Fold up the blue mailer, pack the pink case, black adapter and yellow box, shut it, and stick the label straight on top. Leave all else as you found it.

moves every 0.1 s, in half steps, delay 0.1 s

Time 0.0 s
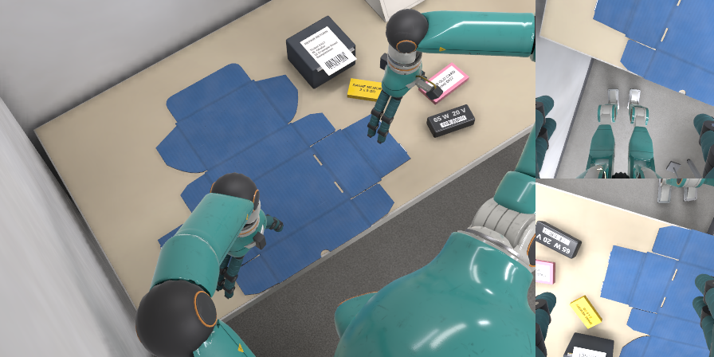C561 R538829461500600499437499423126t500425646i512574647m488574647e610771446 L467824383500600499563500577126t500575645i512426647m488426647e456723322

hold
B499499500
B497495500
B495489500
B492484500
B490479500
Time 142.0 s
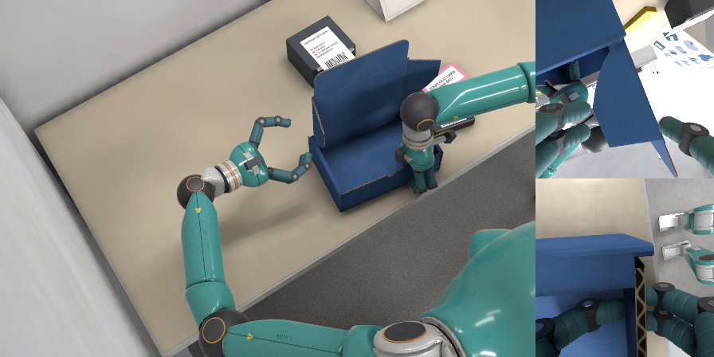C561 R547880447503600491540490409000t500493627i512508629m488509629e619818466 L488840453582515556456455577060t500539637i512462638m488461638e457823348

hold
hold
L494500494488496520500
L489500486478492538500e466426474
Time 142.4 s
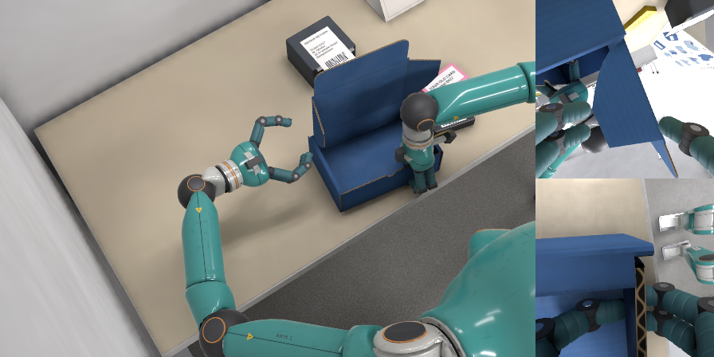C561 R547880447503600491540490409000t500493627i512508629m488509629e619818466 L488840453582515556456455577060t500539637i512462638m488461638e457823348

L486498483475490546500
L489502483473490546500
R507514499 L489498483473490546500
R507508499 L489500483474490545500
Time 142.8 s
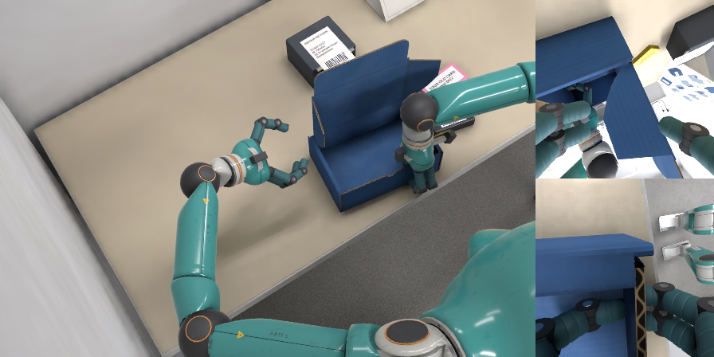C561 R547880447503600491540490409000t500493627i512508629m488508629e619818466 L486841450570545556463456582060t500539637i512462638m488461638e451806343

R507498499 L487500484474492545500
R504488496 L490500484474492545500
R483488483499494499500 L487500481475490546500
R461494466499486499500 L483504474474490545500
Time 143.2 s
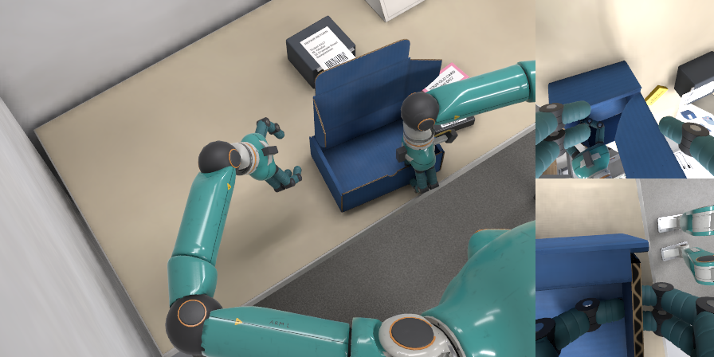C561 R548879447504599491540490409000t500493628i512508630m488508629e619817467 L483842446542578547473462588060t500539637i512462638m488461638e450790344

R450500454499482499500 L472508463474490545500
R451502458500482500500 L465512453475490544500
R464502468500486500500 L455514440477490542500
R476504478500492500500 L447518426475490541500
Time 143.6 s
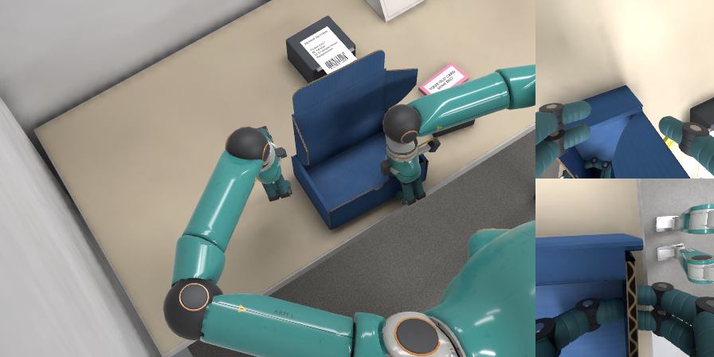C561 R538878439506599491550489414000t500493628i512508630m488508629e608818464 L476843438510594533478470593060t500539637i512462638m488461638e451781346

R489514489 L440522416475490541500
R496524496 L439522417477492539500e499482476
R500518500 L461514446484496527500e500490489
Le500498500
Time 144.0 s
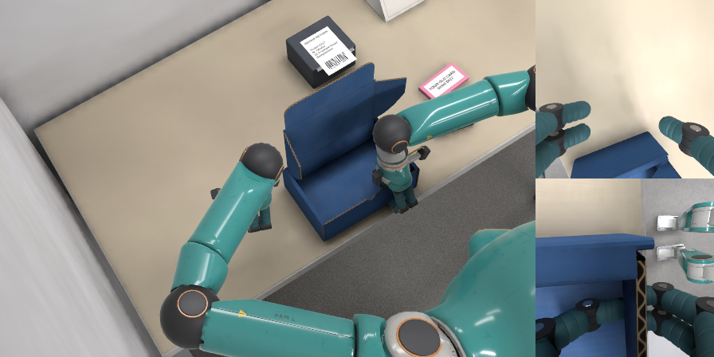C561 R535880436506599492553490416000t500493628i512508630m488508629e604818462 L463847420478596517479479596060t500539637i512462638m488461638e451777341

hold
R501514499
Rt500511493i500490495m500491496 L499500501499500496500
R501510499t500504498i500496499m500497499 L496502504497502477500
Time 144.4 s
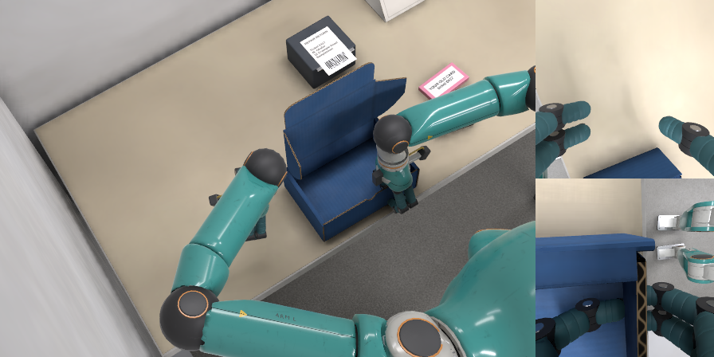C561 R535880436506599492553490416000t500493628i512508629m488508629e604819462 L461848418474596514480481596060t500539637i512462638m488461638e451776341

R500506500t500499500i500501500m500501500 L494504508495506458500
R500504500t500498500i500502500m500502500 L493502513492508449500
Rt500497500i500503500m500503500 L494498511494508450500
Rt500495500i500504500m500504500 L498498507498506469500
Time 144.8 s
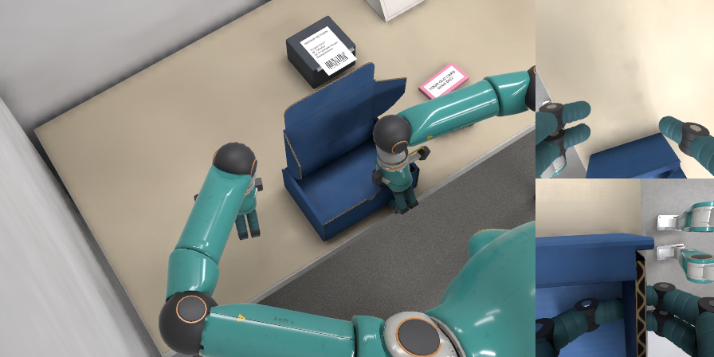C561 R535880436506599491553490416001t500491628i512509630m488509629e604819462 L461848419500600510479490597060t500539637i512462638m488461638e450778340

R500498500t500486502i500512500m500512500 L500500503499502487500
R501472499t500485502i500514501m500514501 L501502501500500497500
R501442496 L500502500
R501422496499502501500
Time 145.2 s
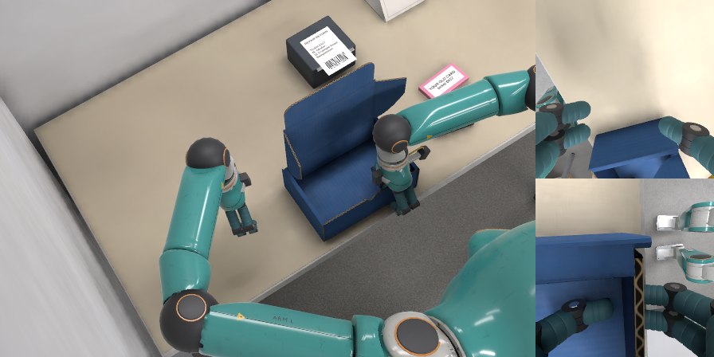C561 R535878436506599491553489416023t500479629i512519630m488519630e604818463 L461848420515599508480495598060t500539637i512462638m488461638e450780341

R500414494t500498500
R499406496499502499500
R500410497
R500446497500502500500e496462504
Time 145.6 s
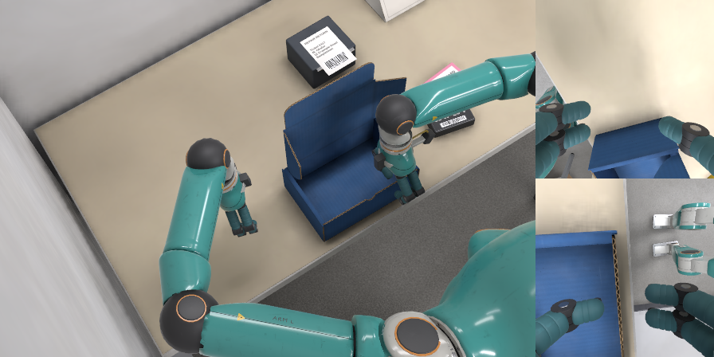C561 R535859435505599491552489415033t500474630i512525631m488525630e603809465 L461848420515599509480494598060t500539637i512462638m488461638e450780341

R501482499
hold
hold
hold
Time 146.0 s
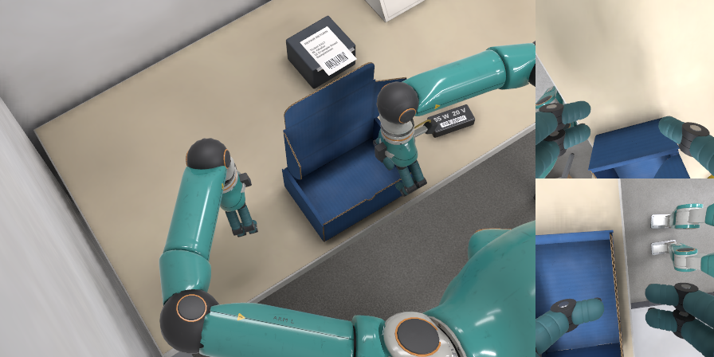C561 R535852435505599491551489415034t500474630i512525631m488525630e603804466 L461848420515599509480494598060t500539637i512462638m488461638e450780341

hold
hold
L499500499
hold
hold
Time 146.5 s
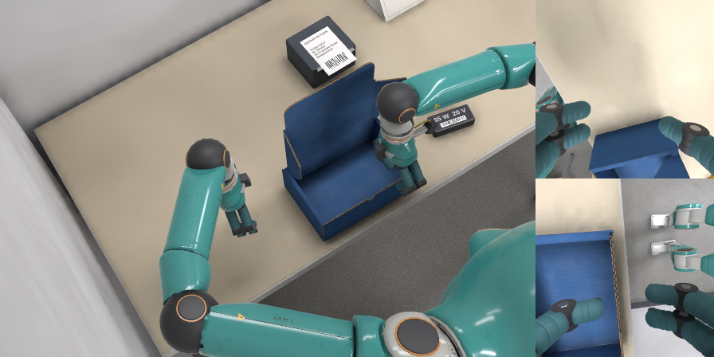C561 R535852435505599491551489415034t500474630i512525631m488525630e603804466 L461848420515599509480494598060t500539637i512462638m488461638e450780341

hold
Lt500502502i500498502m500499502
Lt500510507i500491506m500491506
Lt500523509i500480508m500481508
Lt500529506i500474507m500475507
Lt500523502i500478503m500478503
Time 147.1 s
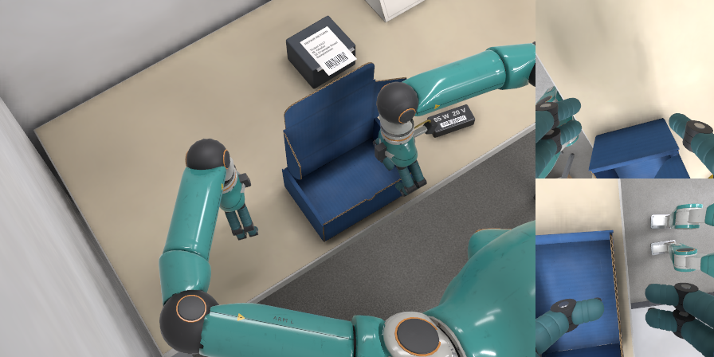C561 R535852435505599491551489415034t500474630i512525631m488525630e603804466 L461848420515599509480494598092t500556646i512447646m488447646e450780341

hold
Lt500506499i500492499m500492499
Lt500502499
hold
